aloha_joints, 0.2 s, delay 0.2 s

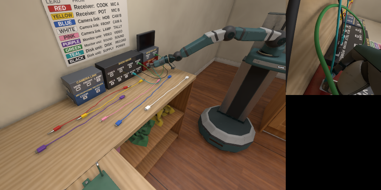R joints 50 78 46 -16 -69, 595 -683 42, 1 -89 -45, 100 -3 8, 3, tips 16 34 124, 16 59 126, 7 45 63. Torso joints 650. Base. Camera 1400 -31 540, -58 -53 -62, -67 74 0
[0.877, 1.361, 0.804, -0.281, -1.211, 0.03, 0.016, 0.034, 0.124, 0.016, 0.059, 0.126, 0.007, 0.045, 0.063, 0.650, 0.000, 0.000, 0.000]

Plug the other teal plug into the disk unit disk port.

[0.893, 1.406, 0.717, -0.237, -1.212, 0.00, 0.019, 0.064, 0.111, 0.022, 0.028, 0.110, 0.007, 0.045, 0.063, 0.650, 0.000, 0.000, 0.000]
